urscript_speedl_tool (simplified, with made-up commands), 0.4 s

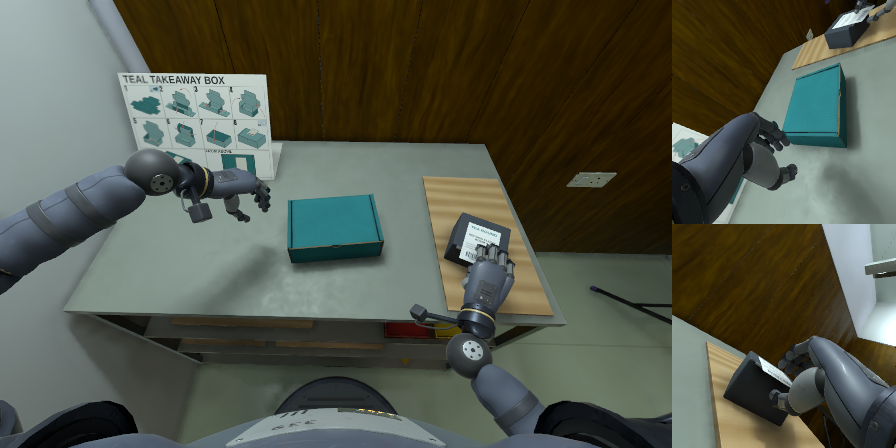R 319 551 297, 37 58 73, 26 -82 51, 35, tips 15 22 124, 21 72 125, 4 72 125, -13 73 122, -27 75 109. L -184 484 386, 7 100 6, -75 9 -65, 29, tips 15 -25 124, 21 -69 126, 4 -69 126, -13 -70 121, -28 -72 109. Base. Head 0 54. Camera 1437, 0 81 59, 100 0 0

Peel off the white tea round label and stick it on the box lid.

right: speedl(in_tool([0.000, 0.000, 0.000, 0.00, 0.00, 0.00]), a=5)
right: rq_move(196)
right: set_thumb([0.002, 0.019, 0.000])
right: set_index([-0.002, -0.022, 0.000])
right: set_middle([-0.001, -0.018, 0.000])
right: set_ring([0.001, -0.019, 0.000])
right: set_little([0.000, -0.021, 0.000])
left: speedl(in_tool([0.000, 0.000, 0.000, 0.00, 0.00, 0.00]), a=5)
left: rq_move(176)
left: set_thumb([0.000, 0.000, 0.000])
left: set_index([0.000, 0.000, 0.000])
left: set_middle([0.000, 0.000, 0.000])
left: set_ring([0.000, 0.000, 0.000])
left: set_little([0.000, 0.000, 0.000])
set_base([0.000, 0.000, 0.000])
set_head([0.00, 0.00])
